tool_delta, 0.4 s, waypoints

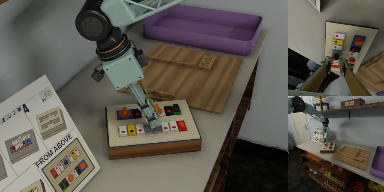R 17 659 873, 40 92 5, -13 0 99, 25. Base. Camera 758, -1 56 83, 100 1 0

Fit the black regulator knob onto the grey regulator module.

R504501507500500500491 B500500500
